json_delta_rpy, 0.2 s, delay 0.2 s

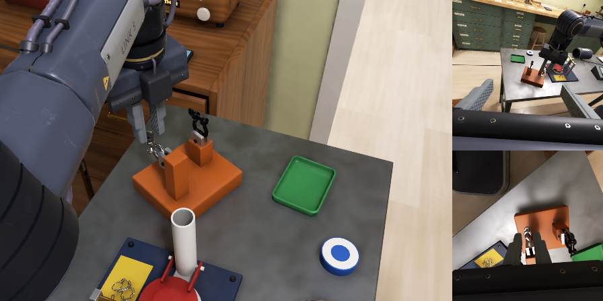R 409 -224 126, 1 0 -100, 99 17 1, 18. L 408 77 316, 31 -85 -43, -90 -41 16, 110. Camera 267 -667 555, 36 60 -72, 87 -49 3

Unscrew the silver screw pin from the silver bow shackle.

{"right": {"position": {"x": -0.4, "y": 0.1, "z": -0.8}, "rotation": {"roll": 0.0, "pitch": 0.1, "yaw": -26.1}}}
